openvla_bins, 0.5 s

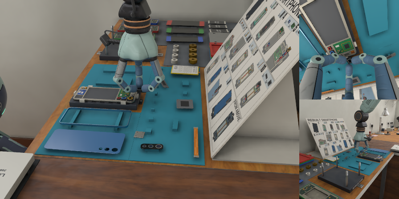R -24 -24 828, 2 88 47, 84 -27 46, 14, tips 0 -16 132, 13 8 132, -13 7 132. Base. Camera 399, 0 -88 -47

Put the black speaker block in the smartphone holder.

31 134 118 129 149 139 0 128 127 129 128 128 128 128 128 128 128 128 128
